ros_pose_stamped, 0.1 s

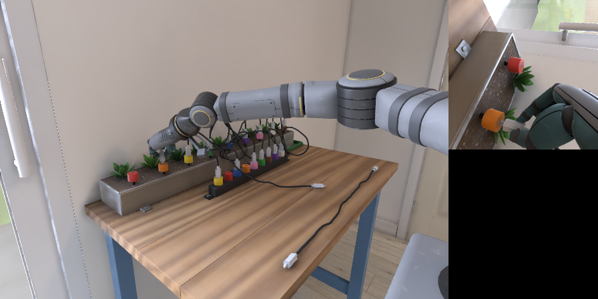R 744 -30 123, 60 -43 -68, 58 82 -1, 0, tips 11 32 103, 13 52 105, 6 38 53. Base. Camera 144 366 354, 65 -70 -30, -73 -68 -1
pose: {position: {x: 0.7440, y: -0.0297, z: 0.1227}, orientation: {x: 0.275, y: 0.874, z: -0.125, w: 0.381}}
gripper: {position: 0.0002}
thumb: {thumb_x: 0.0113, thumb_y: 0.0319, thumb_z: 0.1034}
index: {index_x: 0.0129, index_y: 0.0516, index_z: 0.1050}
middle: {middle_x: 0.0056, middle_y: 0.0379, middle_z: 0.0527}
base: {forward: 0.0000, left: 0.0000, turn_left: 0.000}

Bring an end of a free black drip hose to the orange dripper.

pose: {position: {x: 0.7426, y: -0.0333, z: 0.1136}, orientation: {x: 0.275, y: 0.875, z: -0.127, w: 0.378}}
gripper: {position: 0.0000}
thumb: {thumb_x: 0.0183, thumb_y: 0.0624, thumb_z: 0.0856}
index: {index_x: 0.0201, index_y: 0.0195, index_z: 0.0872}
middle: {middle_x: 0.0056, middle_y: 0.0380, middle_z: 0.0527}
